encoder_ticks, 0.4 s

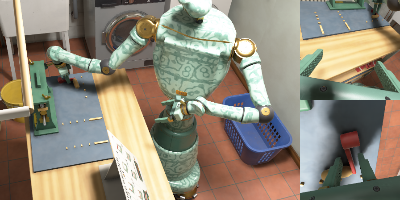R joints 23 28 82 70 33 -146 -158, 131 -660 36, -17 19 -97, -78 -63 1, 33. L joints 62 35 -90 122 73 -35 3, 313 -64 183, 0 -85 -53, -100 -1 1, 110. Torso joints 438. Base. Camera 1549 125 1532, -69 -14 -71, -29 95 9
2314,2367,2979,2847,2425,382,247,33,2755,2449,1022,3432,2878,1653,2086,110,438,0,0,2048

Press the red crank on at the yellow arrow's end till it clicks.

2306,2367,2976,2841,2427,393,245,0,2755,2449,1022,3432,2877,1653,2087,110,438,0,0,2048
